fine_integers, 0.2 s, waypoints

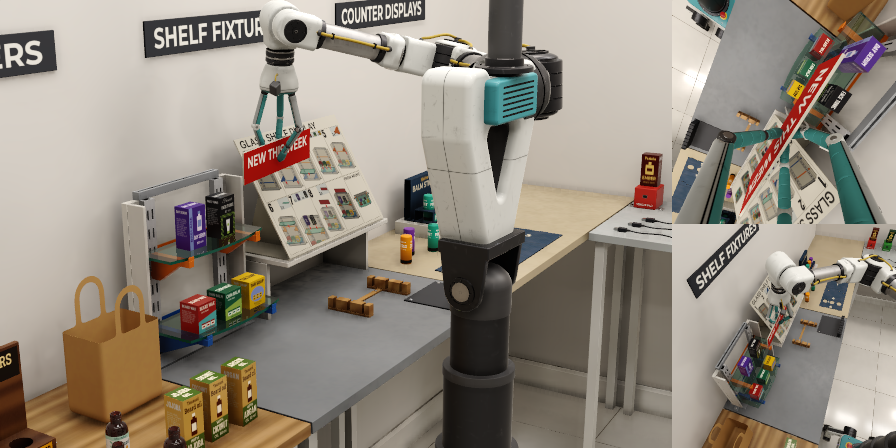R 624 -230 406, 13 -6 -99, 99 7 12, 0, tips 0 -8 199, 4 3 199, -4 3 198. Base. Camera -739 1393 837, 57 -77 -27, -80 -59 -1
62403,-23031,40613,20589,21924,638,0,0,-827,19885,387,336,19897,-417,341,19842,0,0,0

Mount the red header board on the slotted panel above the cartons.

66616,-18018,42529,20564,21903,707,1488,0,861,19247,-1458,-826,18949,1449,-843,18951,4,-5,0
